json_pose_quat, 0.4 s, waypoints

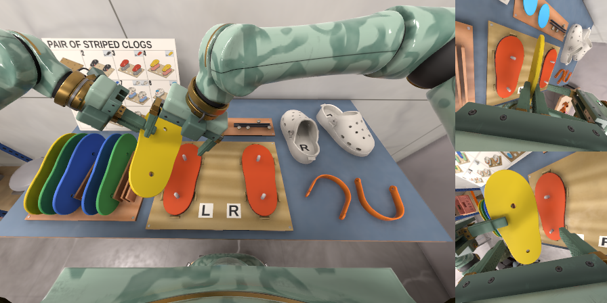R 394 113 189, 0 58 -81, 0 -81 -58, 110. L 432 191 185, 1 -64 -76, -2 -76 64, 6. Base. Head 0 55. Camera 180 0 456, 57 0 -82, 0 -100 0
{"right": {"position": [0.394, 0.113, 0.189], "rotation": [0.305, -0.952, -0.001, 0.001], "gripper": 0.110}, "left": {"position": [0.432, 0.191, 0.185], "rotation": [0.343, 0.939, -0.006, 0.010], "gripper": 0.006}, "base": [0.000, 0.000, 0.000], "head": [0.001, 0.960]}

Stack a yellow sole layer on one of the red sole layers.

{"right": {"rotation": [0.306, -0.952, 0.000, 0.001]}, "left": {"position": [0.437, 0.161, 0.174], "rotation": [0.450, 0.893, -0.002, 0.000], "gripper": 0.007}}
